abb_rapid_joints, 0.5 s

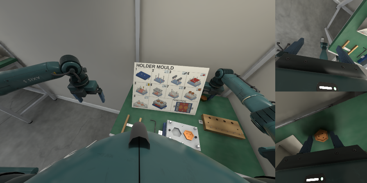R joints 52 45 -44 49 60 -85 16, 535 -480 27, 0 0 -100, -37 -93 0, 58. L joints 80 60 -85 117 -96 89 -123, 400 248 161, 0 0 -100, 0 -100 0, 110. Torso joints 427. Base. Camera 108 1 553, 67 1 -74, 1 -100 0
T_ROB_R: MoveAbsJ [52.0,44.9,-44.5,49.2,60.1,-84.8,16.5], vmax, fine, tool0;
T_ROB_R: g_MoveTo 58.4;
T_ROB_L: MoveAbsJ [80.0,60.1,-84.6,117.2,-95.9,89.4,-123.1], vmax, fine, tool0;
T_ROB_L: g_MoveTo 110.0;
Set_torso [426.8];
Set_base [0.0,0.0,0.0];

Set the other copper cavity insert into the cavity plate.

T_ROB_R: MoveAbsJ [51.9,44.9,-44.5,49.1,60.1,-84.6,16.5], vmax, fine, tool0;
T_ROB_R: g_MoveTo 17.2;
Set_base [-0.1,0.2,0.0];
